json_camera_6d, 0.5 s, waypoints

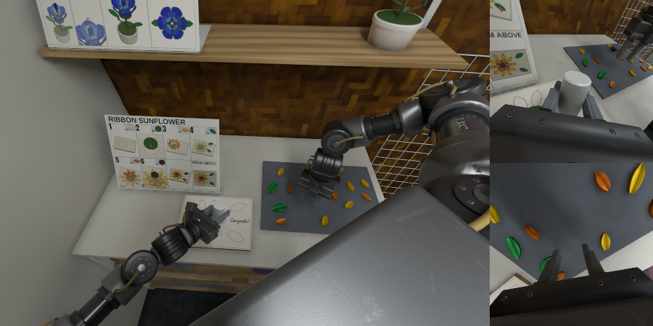R 235 127 792, 0 62 78, 87 39 -31, 41. L -79 157 733, 56 -29 77, 78 49 -39, 36. Base. Head -29 51. Camera 775, 0 -62 -78
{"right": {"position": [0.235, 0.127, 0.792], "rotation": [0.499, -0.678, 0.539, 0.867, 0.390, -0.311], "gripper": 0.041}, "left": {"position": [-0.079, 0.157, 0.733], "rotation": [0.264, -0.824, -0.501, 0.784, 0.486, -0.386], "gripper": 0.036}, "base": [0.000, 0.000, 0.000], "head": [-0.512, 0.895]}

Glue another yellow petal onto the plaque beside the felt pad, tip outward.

{"right": {"position": [0.413, 0.129, 0.816], "rotation": [0.762, -0.509, 0.401, 0.648, 0.597, -0.473], "gripper": 0.041}, "left": {"position": [-0.075, 0.158, 0.735], "rotation": [0.262, -0.825, -0.501, 0.785, 0.484, -0.386], "gripper": 0.027}, "base": [0.000, 0.000, 0.000], "head": [-0.509, 0.895]}
